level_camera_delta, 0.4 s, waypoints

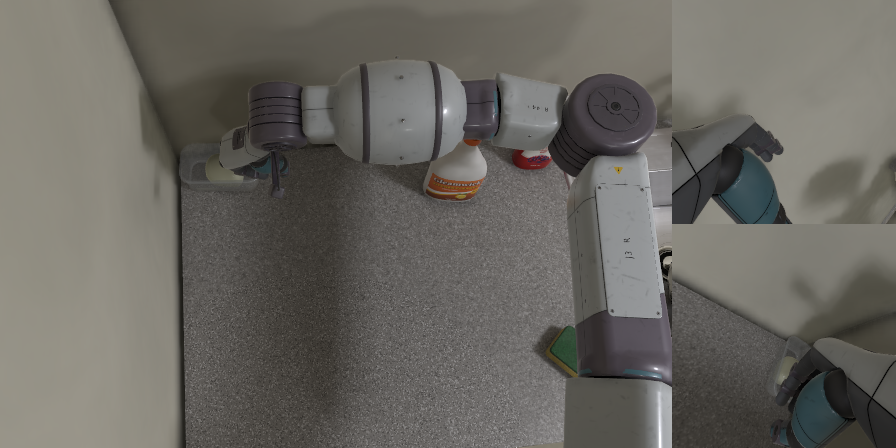R -84 1006 519, 37 91 17, -91 33 23, 19, tips 22 38 153, 29 78 155, 6 78 154. L -46 381 -381, 0 100 0, 98 0 -19, 119, tips 21 14 152, 30 -130 154, 6 -130 154. Camera 1151, 3 92 38, 100 -3 0

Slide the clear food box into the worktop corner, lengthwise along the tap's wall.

R533482461500500499501t500500500i500500500m499501500 L500500500500500500500
